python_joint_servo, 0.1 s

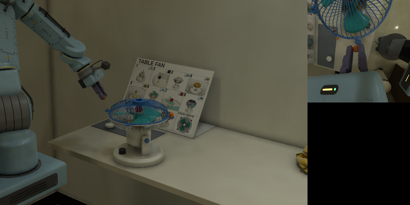R joints -64 34 -63 127 -18 31 -103, 469 4 233, 22 -54 -81, -93 -38 0, 14. Torso joints 542. Camera -748 -1129 735, 77 56 -30, 60 -80 2
arm.servo_j([-1.123, 0.597, -1.096, 2.221, -0.312, 0.538, -1.793])
arm.gripper.move(0.014)
torso.move(0.542)

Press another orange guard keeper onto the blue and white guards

arm.servo_j([-1.102, 0.606, -1.082, 2.223, -0.304, 0.517, -1.790])
arm.gripper.move(0.000)
